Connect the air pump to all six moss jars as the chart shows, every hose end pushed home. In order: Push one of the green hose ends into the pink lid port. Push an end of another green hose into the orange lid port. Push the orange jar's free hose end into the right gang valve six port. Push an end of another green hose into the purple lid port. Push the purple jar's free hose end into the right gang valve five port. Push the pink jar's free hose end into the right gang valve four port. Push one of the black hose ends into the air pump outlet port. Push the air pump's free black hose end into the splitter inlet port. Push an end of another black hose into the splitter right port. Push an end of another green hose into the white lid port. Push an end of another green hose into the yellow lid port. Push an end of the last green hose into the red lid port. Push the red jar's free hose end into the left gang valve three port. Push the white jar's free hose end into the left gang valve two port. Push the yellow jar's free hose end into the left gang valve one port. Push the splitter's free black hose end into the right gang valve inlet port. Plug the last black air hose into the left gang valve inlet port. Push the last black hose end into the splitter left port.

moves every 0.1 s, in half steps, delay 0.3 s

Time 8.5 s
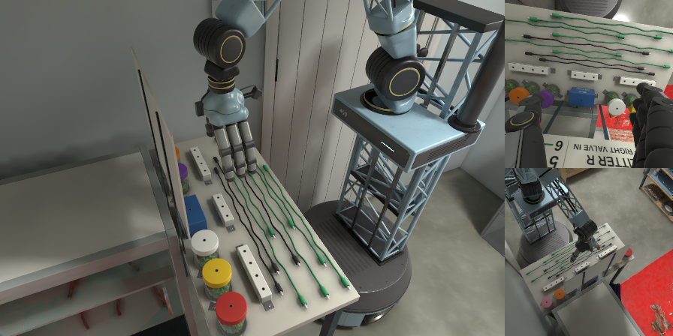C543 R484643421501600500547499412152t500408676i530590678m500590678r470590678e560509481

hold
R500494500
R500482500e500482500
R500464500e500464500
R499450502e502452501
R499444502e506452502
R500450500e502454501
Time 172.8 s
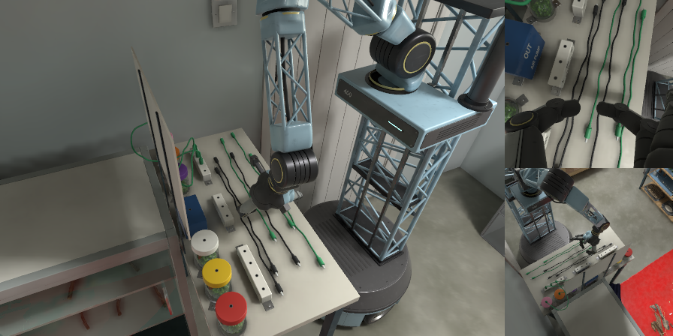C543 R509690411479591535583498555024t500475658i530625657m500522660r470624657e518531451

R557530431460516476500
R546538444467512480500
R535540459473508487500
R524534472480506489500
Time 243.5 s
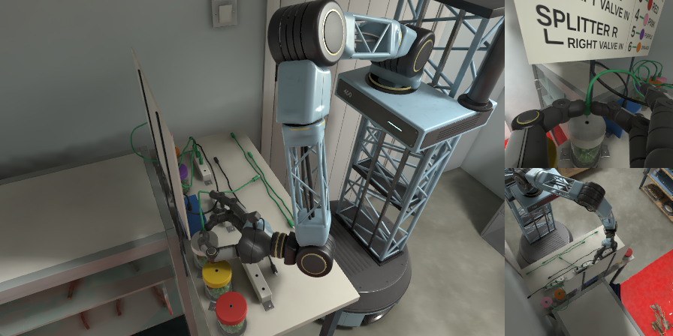C543 R473676381405510529529500596005t500483659i530594676m500512660r470595676e526565409

hold
hold
hold
R499506502499500496500
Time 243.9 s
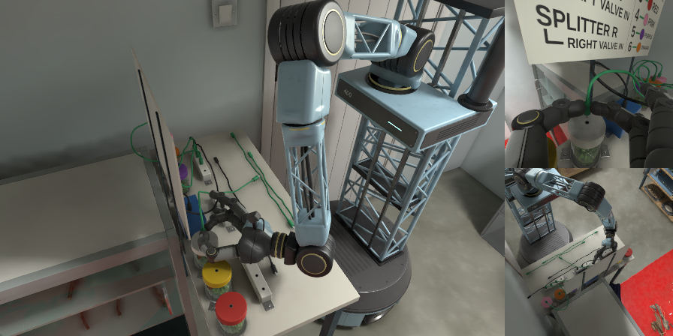C543 R473676381405510529529500596005t500483659i530594676m500512660r470595676e526565409

R497514501499500491500
R497514501
R497512501
R500508500
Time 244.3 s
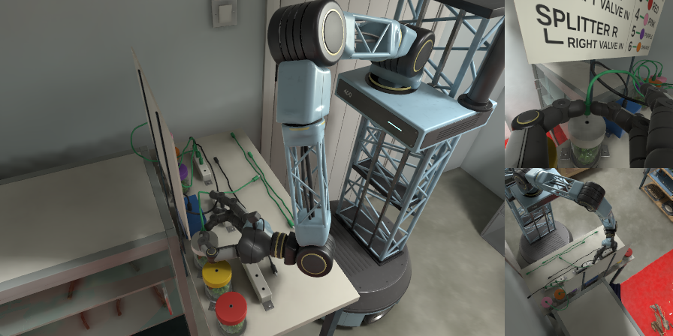C543 R473677381405511529529500596005t500483659i530594676m500512660r470595676e526565409

R500508500
R499508502
R499510502
hold
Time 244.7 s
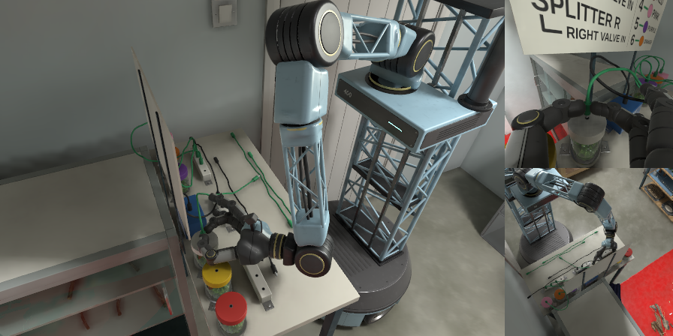C543 R472679381405513529529499596005t500483659i530594676m500512660r470595676e525565410

hold
R502504501
hold
hold
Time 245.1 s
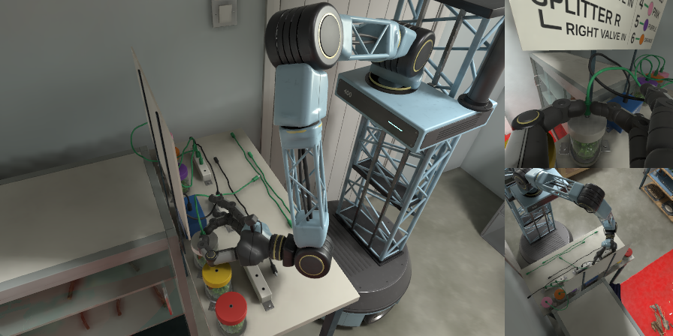C543 R472680381405513529529500596005t500483659i530594676m500511660r470595676e525567409

R502508501
R502512501
R502516501
R503518499
R503520499
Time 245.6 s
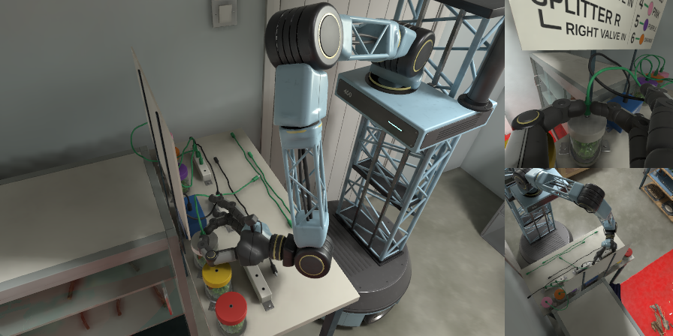C543 R472681381405513529529500596005t500483659i530594676m500511661r470595676e525567409

R503520499
R503516499t500518489i500500501m500473481
R502516501
hold
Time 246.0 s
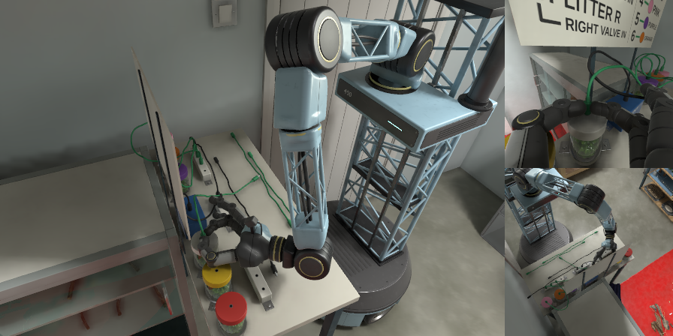C543 R472682381405513529529500596004t500484659i530594676m500511661r470595676e525568409

R502516501
hold
hold
R504506499t500516490i500503498m500475483r500503499
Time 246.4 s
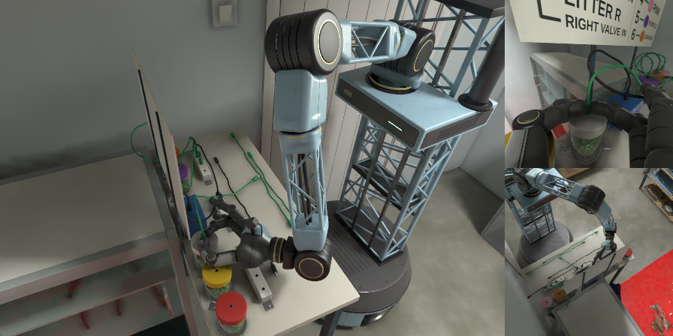C543 R472683381405513529529500596004t500484659i530595676m500512661r470595676e525569408

R504498499t500506494i500514492m500488491r500514492
R504496499t500496498i500517491m500505497r500520488
R509492499501500498500t500491500i500522486m500511499r500520487
R527480496498502493500t500491501i500517487m500512500r500518487
R544468496497506484500t500494500i500513490
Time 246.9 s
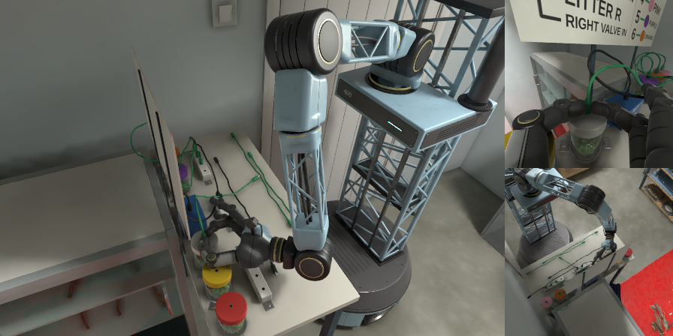C543 R472683381405513529529500596004t500484659i530599674m500512661r470599674e525568408

R558460498494514473500m500503501
R565458501490520461500
R563464506486524453500m500499500
R558470511483526450500t500500501
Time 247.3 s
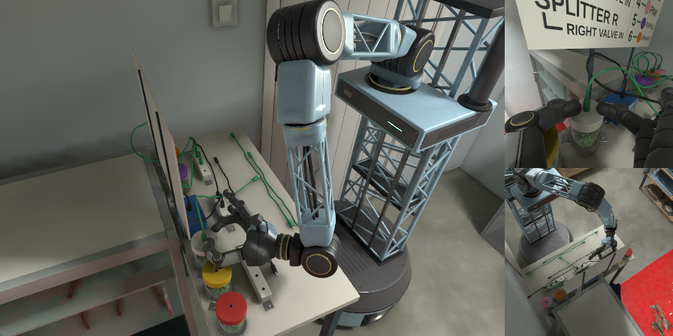C543 R478679381406518530530499595023t500476658i530622659m500523660r470623659e526563410

R552478515482528447500e469442587
R550482515477528448500e465452592
R551486517475530449500e463462593
R556492515472532451500
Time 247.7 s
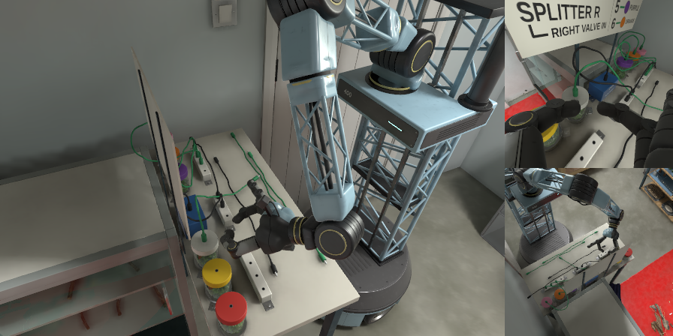C543 R491672382422548540543496590024t500475657i530625657m500523660r470624657e525548421

R566504511472532453500
R575518510468532456500
R584534507463534458500
R592544503462536462500e454520582
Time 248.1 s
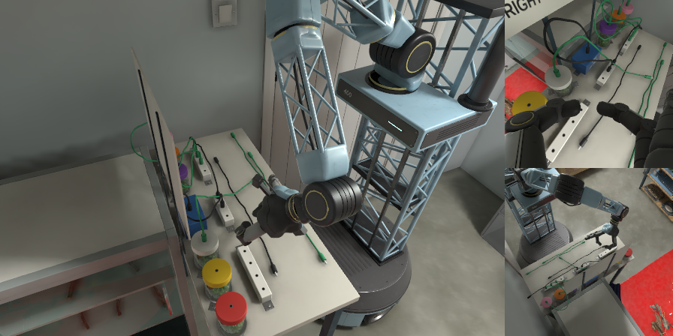C543 R503670385452577542559493581024t500475658i530625657m500523660r470624657e518539439

R598554503459536465500
R603560501458536467500
R601564502459534471500
R593566500460532476500
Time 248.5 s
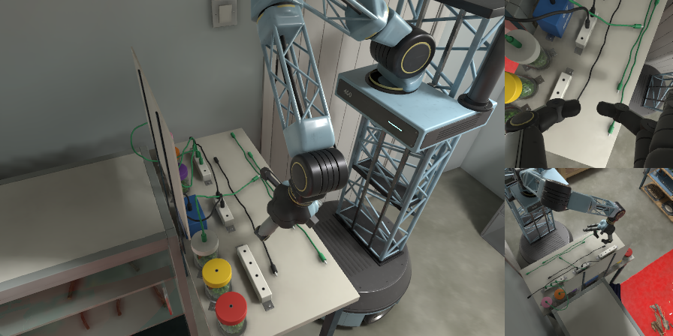C543 R521676385484595528574493567024t500475658i530625657m500523660r470624657e510539455

R576568500465526480500
R561564501472520484500e474538515
R544556502480514489500
R530544499485508493500
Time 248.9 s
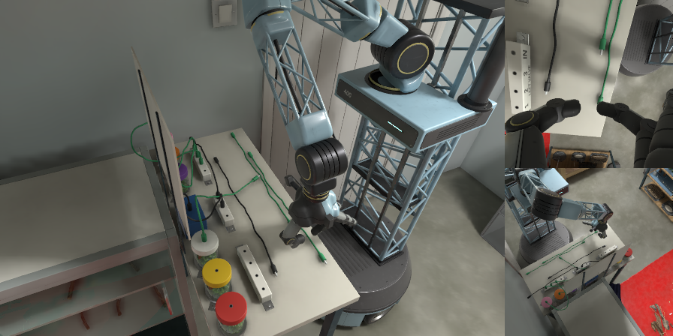C543 R541689385505600502587494549024t500475658i530625657m500523660r470624657e504544465

R516526501491504495500
R506510502
hold
hold
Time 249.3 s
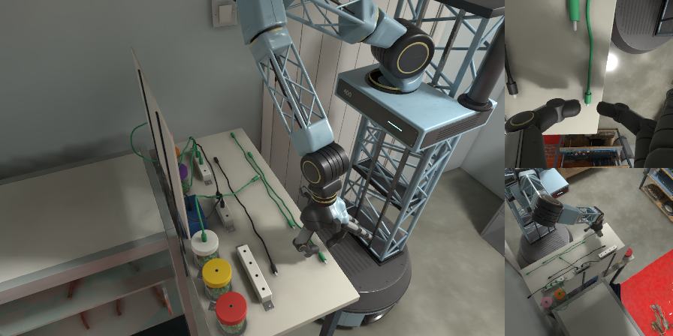C543 R551700384512598487592494540024t500475658i530625657m500523660r470624657e500551465

hold
hold
R498512499501500503500
R499522497504500506500
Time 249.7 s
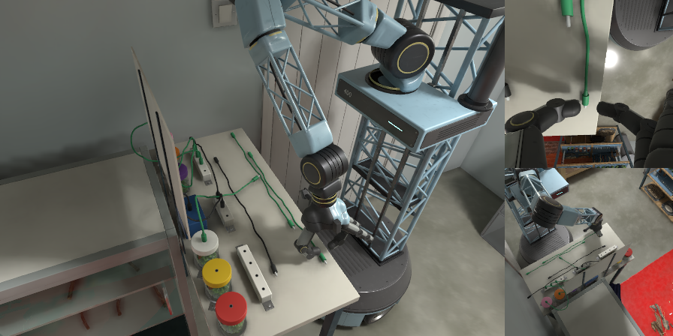C543 R552701384513598485592494539024t500475658i530625657m500523660r470624657e500552465

R499526497
R498520499503500503500
R497514501
R498508499
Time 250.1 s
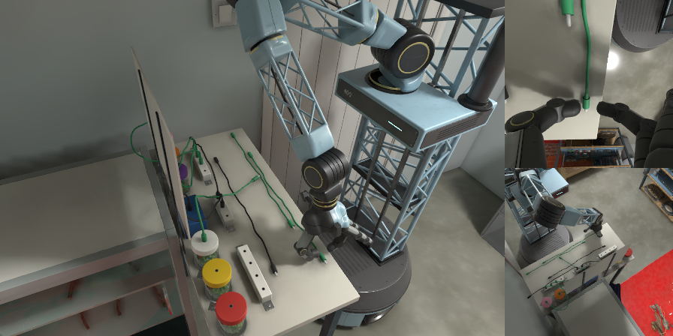C543 R552704384511598487592495539024t500475658i530625657m500523660r470624657e500553462

hold
hold
hold
hold
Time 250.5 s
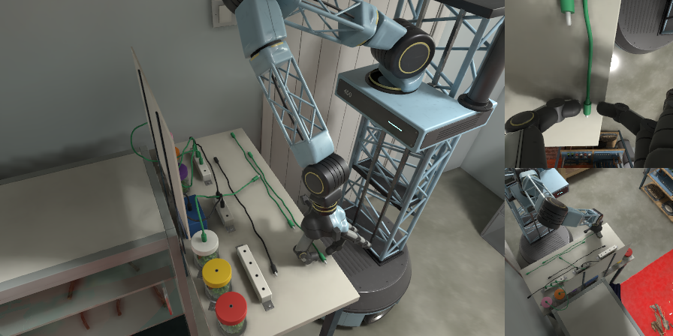C543 R551707384510599487592495539024t500475658i530625657m500523660r470624657e500555460

Rt500502500m500498500
Rt500505500m500495500
Rm500495500
Rt500504500m500495500
Rt500503500m500495500
Rt500503500m500495500
Rt500504500m500495500
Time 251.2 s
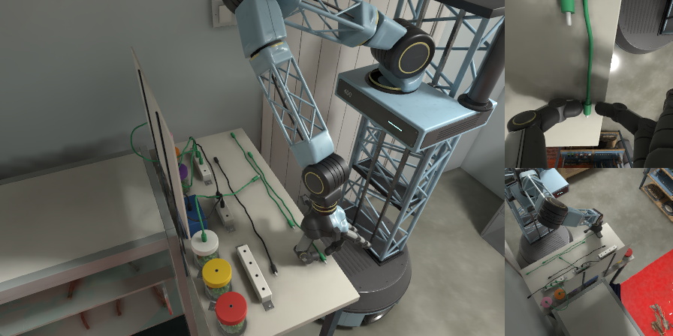C543 R551707384510599487592495539017t500479658i530625657m500519660r470624657e500555460

Rt500504500m500495500
Rt500501500m500495500
Rt500502498i500498502m500495497r500498502
Ri500497503r500497503
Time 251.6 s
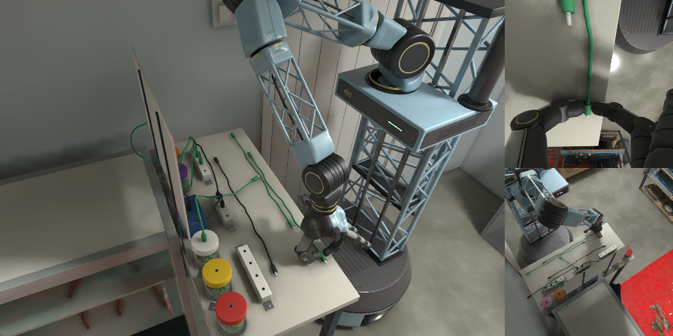C543 R551707384510599487592495539008t500482658i530625657m500513660r470624657e500555460

R500502500t500505497m500494496
Ri500497502
Ri500497502m500493497r500498502
Rt500506497i500498502m500492496r500498502
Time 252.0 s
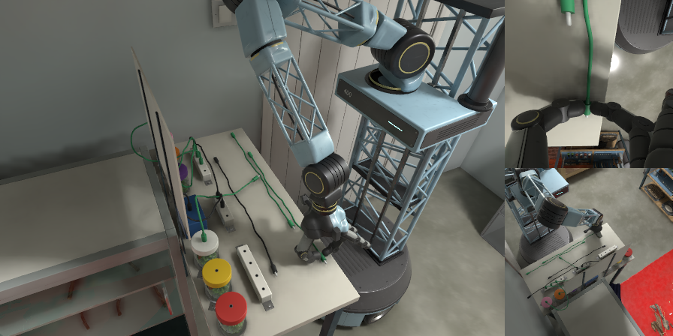C543 R551707384510599487592495539006t500482658i530624658m500511660r470623658e500555460

Ri500494504r500497502
Ri500494505m500490495
hold
Rt500507496i500496503m500489494r500502498
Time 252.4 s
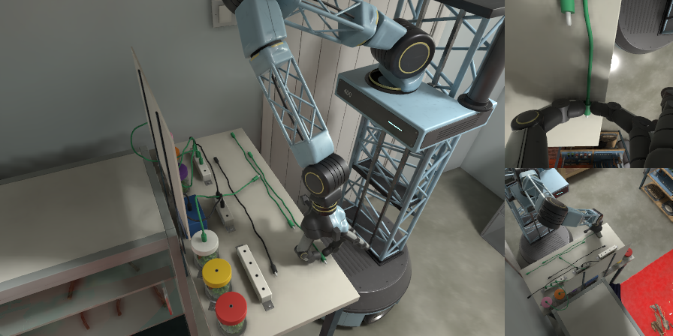C543 R551707384510599487592495539005t500483658i530620661m500512660r470621661e500555460

Rt500508496i500498501m500488493r500503497
hold
Rt500509495i500498501m500487492r500504497
Ri500497502m500486492
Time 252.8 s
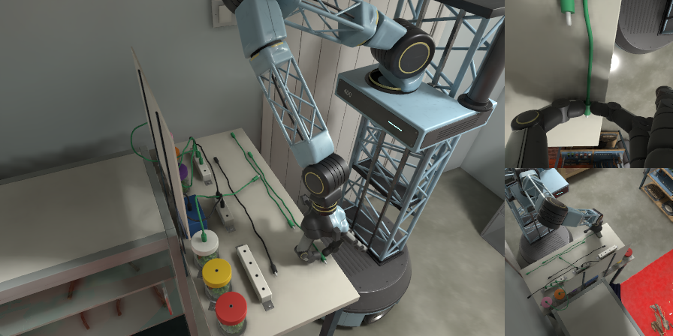C543 R551707384510599487592495539005t500483658i530613666m500512660r470613667e500555460

hold
Rt500510495i500497502m500485491r500503498
Ri500497502m500484490r500501499
R500496500t500511494i500497502m500483490
R499476502
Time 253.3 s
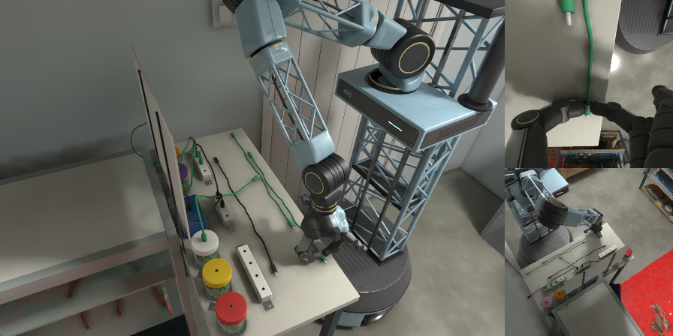C543 R551707384510599487592495539005t500483658i530610668m500512660r470613666e500555460

R496450505502500501500t500512493i500497501m500482489r500497502
R493422508504498501500i500497501m500481488r500496503e518442540
R492404512504496501500e522436554
R488392517506496502500t500513492i500498501m500480487r500496502e528428562
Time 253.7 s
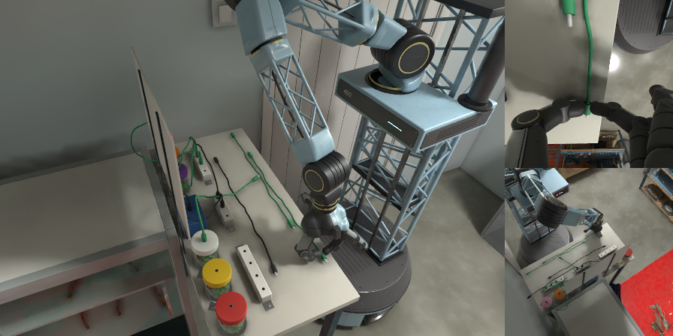C543 R551704384510599487592495539005t500483658i530607670m500512661r470614666e500553460

R484386522507494504500m500479486r500498501e533426566
R482382521507494504500t500514492i500498502m500478486r500498501e535432571
R482382523507494504500t500514491i500497502m500478485r500495503e535438571
R479382525509494503500e538442568
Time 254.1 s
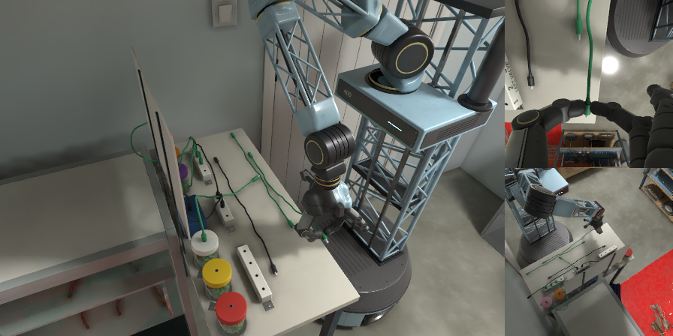C543 R549683387509599491591496541005t500483658i530604671m500512660r470609669e505540470

R479384525509492503500t500515491i500497501m500476484r500495503e542444565
R479384525509492505500e542450563
R481384525509494505500t500516490i500498501m500475483r500497502
R481384525509494505500
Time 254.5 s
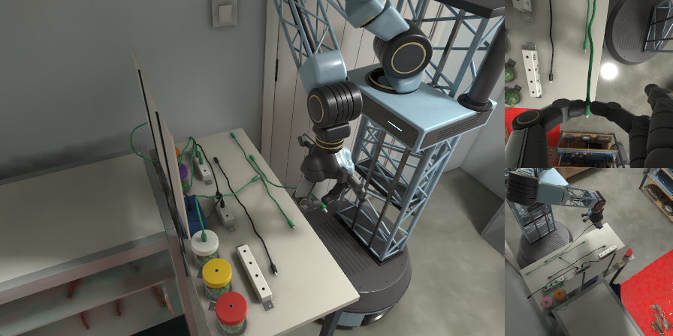C543 R545659392505600496589497545005t500483659i530601673m500512660r470604672e513526485

R479384525507494504500t500517489i500497502m500474481r500498501
R479382525509494505500e542468552
R477382524509492505500e539472542
R474384521512490508500i500498501r500498501e542470527
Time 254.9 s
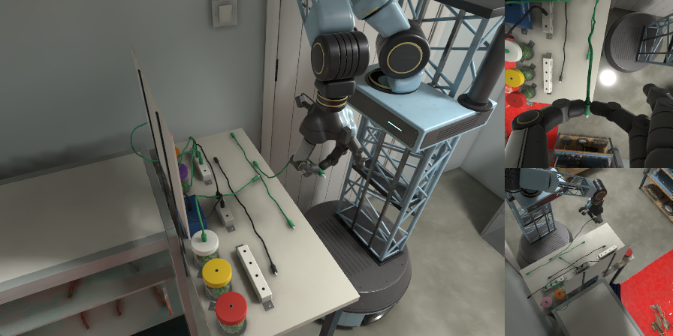C543 R540635398501600500587499550005t500483659i530599674m500511661r470601674e523515498

R472394516517490512500e542466506
R471438499521490518500
R468488481524488523500
R470518471525486527500
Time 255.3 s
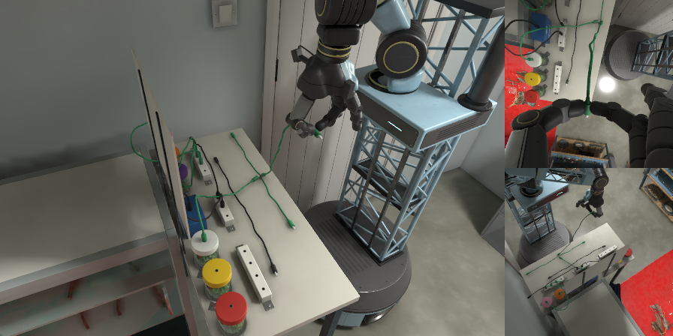C543 R536611403496600506584500555005t500483659i530596676m500511661r470600675e532508508

R473526468521488526500e491504408
R475532468519488525500e480516409
R472540465518490523500
R473540461518490523500
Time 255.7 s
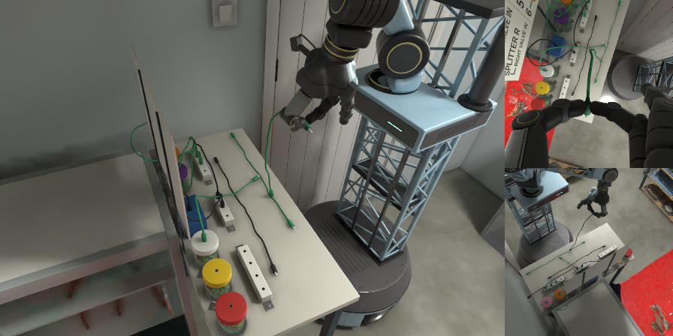C543 R529608400479596521578504562005t500483659i530596676m500511661r470599675e537503497

R475538460517490525500
R472540459517488525500
R468540456516488527500
R465544453518486529500
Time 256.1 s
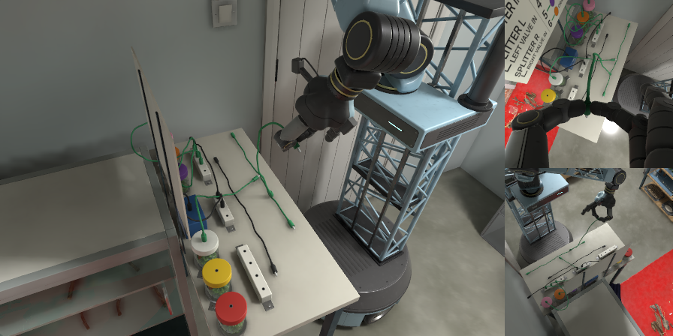C543 R523616393464588531573507568005t500483659i530596676m500511661r470599675e534507479

R462546449520486530500
R457554446521484532500e486564390
R452564442524482535500
R449576443526480536500
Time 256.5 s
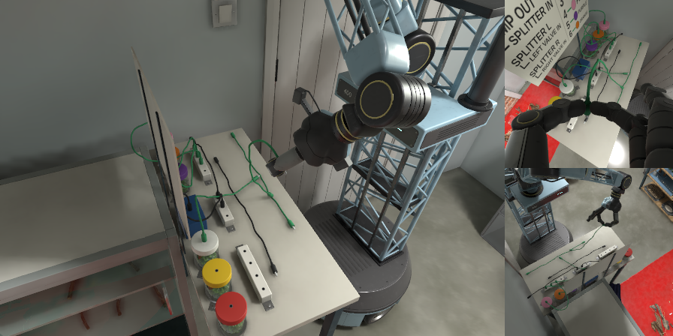C543 R516624384446575537565510575005t500483659i530595676m500511661r470599675e531513459

R448586442526478536500
R444594447526478536500
R443600451526476536500e500614394
R443602456527476534500
